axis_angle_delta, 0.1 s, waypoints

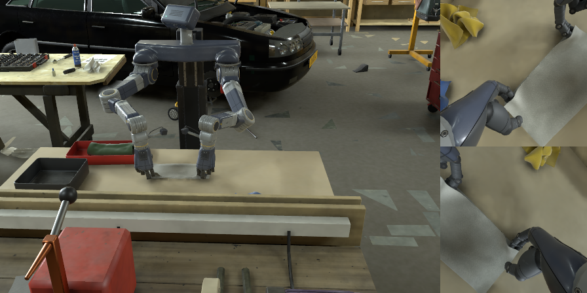R 568 -112 848, -59 -4 -80, 78 20 -59, 25, tips 15 27 124, 24 67 125, 7 67 126, -10 40 66, -22 40 57. L 553 123 847, -59 4 -80, -79 19 59, 26, tips 15 -26 124, 23 -67 125, 6 -67 125, -10 -41 65, -22 -40 57. Base. Camera 2213 287 1744, -90 -5 -43, -5 100 -1

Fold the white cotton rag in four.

right position: -0.1 -0.1 0.0; rotation: 0.73 0.66 -0.19 0.6; gripper: 2.5; thumb: 0.0 -0.1 0.0; index: 0.0 0.0 0.0; middle: 0.0 0.0 0.0; ring: 0.0 0.0 0.0; little: 0.0 0.0 0.1
left position: -0.1 0.1 0.1; rotation: -0.69 0.58 0.44 0.8; gripper: 2.5; thumb: 0.0 0.0 0.0; index: 0.0 0.0 0.0; middle: 0.0 0.0 0.0; ring: 0.0 0.0 0.1; little: 0.0 0.0 0.1
base: 0.0 0.0 0.0
